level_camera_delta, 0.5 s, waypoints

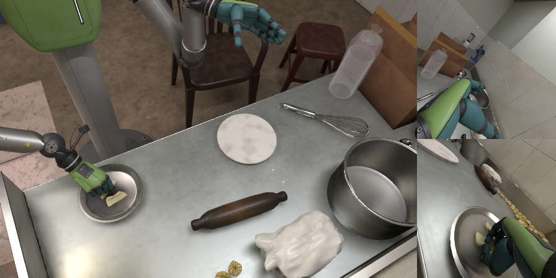R -288 971 433, 14 99 -9, 86 -17 -48, 0, tips 18 38 106, 19 52 107, 7 45 62, -10 43 56, -22 42 51. L 146 494 615, 35 16 -92, -93 -3 -36, 96, tips 15 12 123, 21 -106 124, 4 -106 125, -13 -107 122, -28 -104 102. Camera 978, 4 83 55, 100 -5 0

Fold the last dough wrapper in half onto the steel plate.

R499502501500500500500t501507496i501494497m500500501r500500501l501499501 L500509493505503500500t500496501i500505501m500505500r500505500l500503502
